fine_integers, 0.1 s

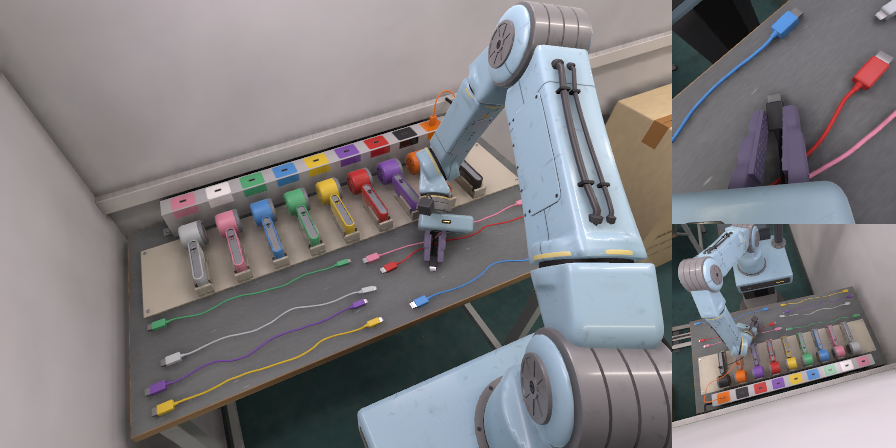R 410 -46 14, -70 43 -57, 53 85 0, 15. Base. Camera 18 260 640, 65 -19 -73, -36 -93 -8
41024,-4584,1362,-6006,-21072,-3153,1463,0,0,0

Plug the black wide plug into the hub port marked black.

41115,-4481,1467,-5997,-21134,-3199,0,1,-2,1
